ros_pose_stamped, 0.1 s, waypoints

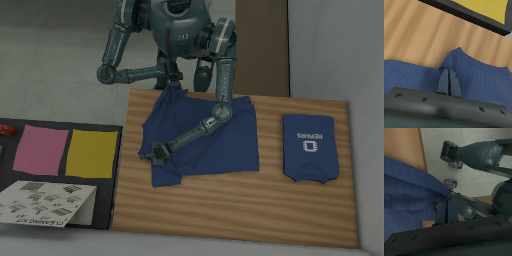R 181 25 808, -13 -2 -99, -88 -45 12, 3. L 611 60 816, 17 -40 -90, -91 -41 1, 3. Base. Camera 646 311 2018, -20 -9 -98, -36 93 -1
right_pose: {position: {x: 0.1807, y: 0.0247, z: 0.8077}, orientation: {x: 0.850, y: -0.523, z: -0.052, w: 0.041}}
right_gripper: {position: 0.0026}
left_pose: {position: {x: 0.6111, y: 0.0604, z: 0.8155}, orientation: {x: 0.819, y: -0.529, z: 0.185, w: 0.123}}
left_gripper: {position: 0.0027}
base: {forward: 0.0000, left: 0.0000, turn_left: 0.000}

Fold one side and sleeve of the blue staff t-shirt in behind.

right_pose: {position: {x: 0.1808, y: 0.0246, z: 0.8075}, orientation: {x: 0.850, y: -0.522, z: -0.051, w: 0.040}}
right_gripper: {position: 0.0004}
left_pose: {position: {x: 0.6335, y: 0.0689, z: 0.8152}, orientation: {x: 0.829, y: -0.511, z: 0.193, w: 0.123}}
left_gripper: {position: 0.0021}
base: {forward: 0.0005, left: -0.0002, turn_left: 0.000}
